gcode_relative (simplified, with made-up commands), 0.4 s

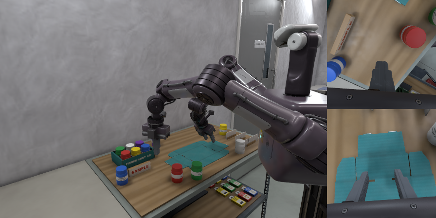R 322 -394 71, -34 -41 -85, -77 64 0, 45. L 553 -25 158, 0 0 -100, -97 25 0, 0. Base. Camera 355 728 553, 20 -94 -26, -98 -21 -2

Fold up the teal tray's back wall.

T1 G91 G1 X0.1 Y-0.6 Z36.1
